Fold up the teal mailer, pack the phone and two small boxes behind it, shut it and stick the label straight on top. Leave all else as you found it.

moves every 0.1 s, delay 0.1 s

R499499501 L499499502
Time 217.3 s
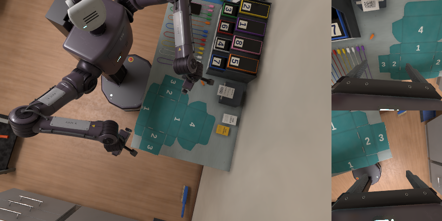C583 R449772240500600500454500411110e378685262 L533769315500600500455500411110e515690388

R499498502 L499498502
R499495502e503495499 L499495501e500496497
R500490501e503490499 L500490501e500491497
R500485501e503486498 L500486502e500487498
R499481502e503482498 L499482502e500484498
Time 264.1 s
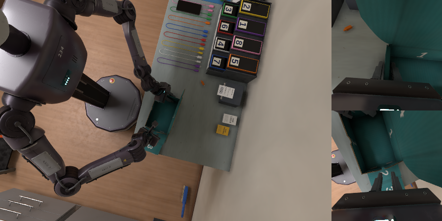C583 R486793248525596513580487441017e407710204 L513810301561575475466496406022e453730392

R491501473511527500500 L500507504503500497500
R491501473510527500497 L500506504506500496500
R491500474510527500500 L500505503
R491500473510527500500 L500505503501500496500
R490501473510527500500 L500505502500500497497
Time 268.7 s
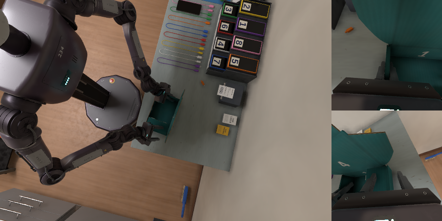C583 R495795251570571498466530411060e382726212 L514810301562576479465502406009e454730391

R502516507482499507500
R500515502481500507500
R499513499482500507500e529502510
R499511497483500507485
R499507496489500504500
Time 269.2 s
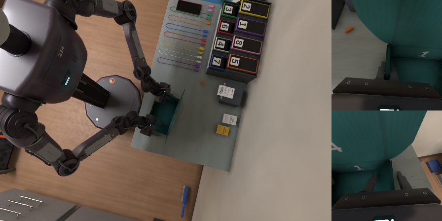C583 R496803255562574474465496406056e395730219 L514810301562576479465502406009e454730390

R499503495496501501476
R499502496
R499501497501500500490
R499502496500500501490
R498503496499500501490
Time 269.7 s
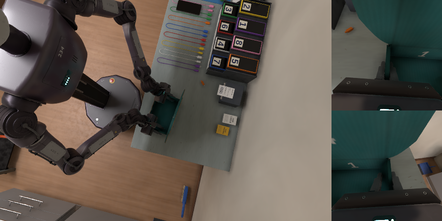C583 R496805253560573467465487407025e399730220 L514810301562576479465502406009e454730391

R498504495499501501490
R498504494499501501490
R498505494498501501490
R498505494497501502490
R498509495497501502490
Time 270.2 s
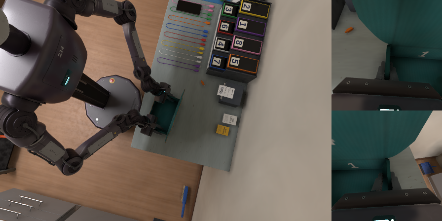C583 R496805253560573469465489407021e398730220 L514810301562576478465502406009e454731390

R498513495497500502490
R498517495
R498520494
R498523494
R498524494
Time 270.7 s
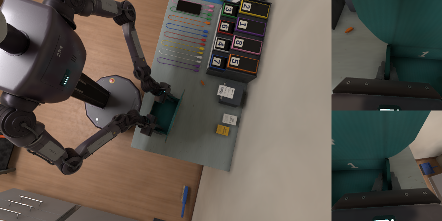C583 R496805253562572469465489407020e398730220 L514810301562576478465502406009e454731390

R497523495497501504500
R497520496498501503500
R498517498502501502500
R498516499506500500503
R499514499508500498500
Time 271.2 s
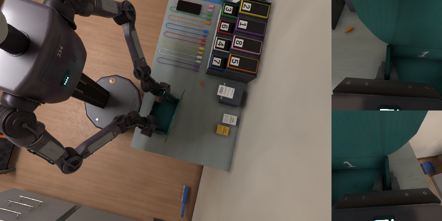C583 R496808252561573470465492407017e397731221 L514810301562575478465502406009e454731390

R499513499508499498500
R499512499504499498500
hold
hold
R499505496494500500479
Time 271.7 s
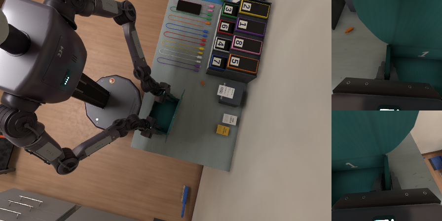C583 R496809253562576479465503407021e393731220 L514810301562575478465502406009e454731390

R498501495489500501500
R499499496488499501500
R499499498490499501500
R499500497493501501500
R500501499495501500500
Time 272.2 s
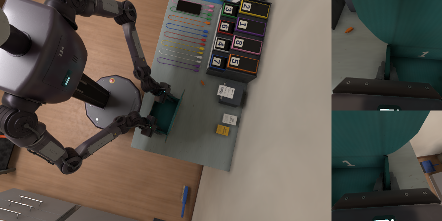C583 R495809252559575469466489407014e396731221 L514810301562575478465502406009e454731391

hold
R500502499
R500503499
R500505499497501499500
R500508499
R500510499
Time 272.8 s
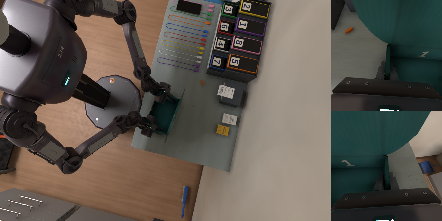C583 R495809252559575469466488407014e397731221 L514810301562575478465502407009e454730391

R500512499
R500514499
hold
R500513499497500500500
hold
hold
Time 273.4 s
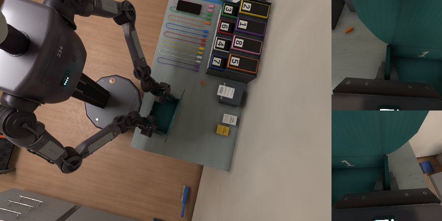C583 R495809252559574469465489407013e397731222 L514810301562575478465502407009e454730390

R501501500500500500500
hold
hold
hold
R500500501500500500500
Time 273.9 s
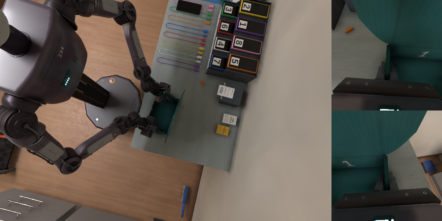C583 R495809252560575471466492406012e395731221 L514810301562575478465502406009e454731391

hold
hold
hold
hold
R500506499496501500510
R500512500500501498500
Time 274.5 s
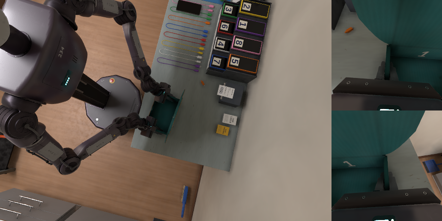C583 R495809252561575473466494406011e394731221 L514810301562575478465502406009e454730391

R500513500504501497500
R500512500505501497500
R500510499503501498500
R500509498500500498487 L501505501501500497505
R500505497495500499500 L501503501
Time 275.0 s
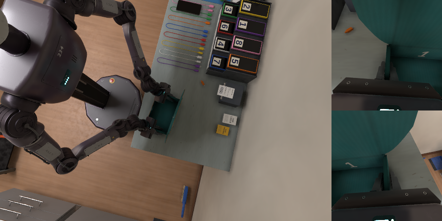C583 R495810253562576480465504406020e392732220 L514810301562575478465502406009e454730390

R502501496492500500500 L503500500
R514500493494500499500 L515500495
R527500489 L528499490
R533502487 L534500488
R532502487 L531500489
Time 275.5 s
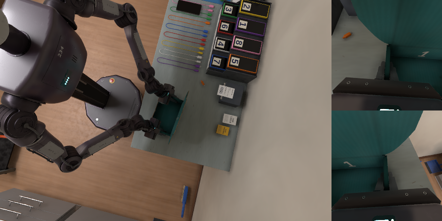C583 R502809249561575475465497406010e396732222 L521809299562575478464503407010e455731387

R520501492 L519500493
R506501496499501499523 L507500498501499497523
R500501499
hold
hold
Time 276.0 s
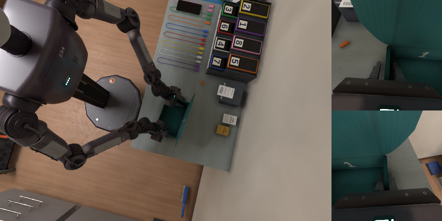C583 R509809247561575475465497406016e400732225 L528809296563574479465504407033e457731382

hold
hold
R500500500499500499500 L499500500
R500493500498500500500 L498493500
R500484501498500500500e503496493 L498483499501500498500
R500475501498500499500 L498476499502500498500e506494505
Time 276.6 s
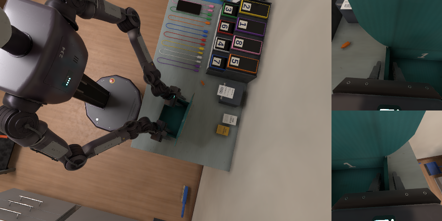C583 R509807247561575473465495406033e401732225 L528807296564574480465505406033e457731382

R497473500497500500506 L497474502503500499507e506493507
R487469495494497503500 L492470512505501500500
R476466488493494505517 L485468524507502502519
R462476477495492505500 L479478539505503505500
R452488468498489505522 L475490552502504508521
